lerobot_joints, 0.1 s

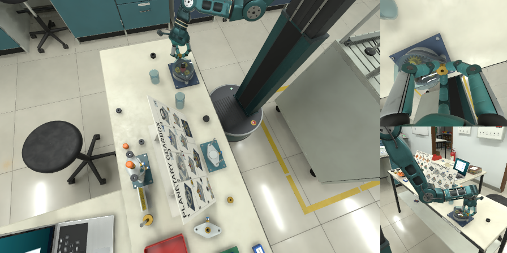R joints 33 16 75 36 -74 112, 468 -182 79, 0 0 -100, -87 -50 0, 18, tips 0 -18 150, 12 7 150, -17 10 151. Torso joints 842. Base. Camera 748 448 787, -21 -31 -93, -90 43 6
{"j1.pos": 33.5, "j2.pos": 16.2, "j3.pos": 75.2, "j4.pos": 36.4, "j5.pos": -74.4, "j6.pos": 112.1, "grip.pos": 12, "thumb_x.pos": 0.0, "thumb_y.pos": -18.2, "thumb_z.pos": 150.4, "index_x.pos": 11.9, "index_y.pos": 6.9, "index_z.pos": 149.6, "middle_x.pos": -17.4, "middle_y.pos": 10.0, "middle_z.pos": 151.2, "t1.pos": 842.3, "forward.pos": 0.0, "left.pos": 0.0, "turn_left.pos": 0.0}

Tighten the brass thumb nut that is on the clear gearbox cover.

{"j1.pos": 29.9, "j2.pos": 11.5, "j3.pos": 82.0, "j4.pos": 24.3, "j5.pos": -60.6, "j6.pos": 140.6, "grip.pos": 12, "thumb_x.pos": 0.0, "thumb_y.pos": 9.7, "thumb_z.pos": 132.5, "index_x.pos": -17.7, "index_y.pos": -10.9, "index_z.pos": 124.8, "middle_x.pos": 17.7, "middle_y.pos": -10.6, "middle_z.pos": 121.9, "t1.pos": 842.4, "forward.pos": 0.0, "left.pos": 0.0, "turn_left.pos": 0.0}
